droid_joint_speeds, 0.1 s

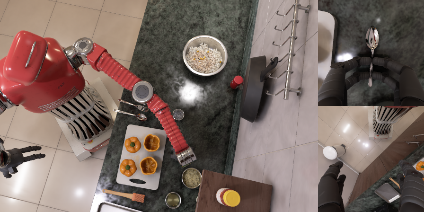R joints 138 46 -90 107 129 -109 -21, 380 -200 290, 0 0 -100, 0 100 0, 126, tips 18 -74 147, 18 74 147, -18 74 147, -18 -74 147. L joints 101 25 -107 31 -80 96 62, 672 392 4, -15 10 -98, 54 84 1, 0, tips 18 10 130, 18 -6 130, -18 -9 129, -18 10 130. Torso joints 366. Camera 727 224 1412, -22 14 -97, 53 85 0

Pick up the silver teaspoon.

[0.00, 0.00, 0.00, -0.01, 0.00, 0.00, 0.00, 0.00, 0.000, 0.000, 0.000, 0.000, 0.000, 0.000, 0.000, 0.000, 0.000, 0.000, 0.000, 0.000, 0.10, -0.04, 0.01, -0.10, 0.00, 0.12, -0.07, 1.00, 0.000, 0.000, 0.000, 0.000, -0.011, 0.010, 0.000, -0.004, 0.010, 0.000, -0.003, 0.011, 0.000]
